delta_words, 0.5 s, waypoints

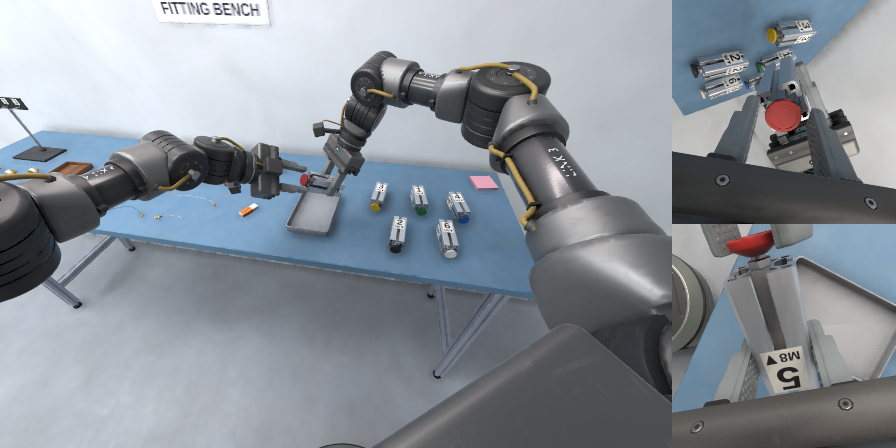R -24 417 583, -43 89 -12, -45 -10 89, 40. L -84 373 549, 75 50 43, -5 -60 80, 42. Camera 1397, 0 69 72, 100 0 0

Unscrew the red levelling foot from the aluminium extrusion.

R up 1 tipaway 0 close 40 L right 2 down 2 away 1 tipnear 6 ccw 4 tipright 3 close 20
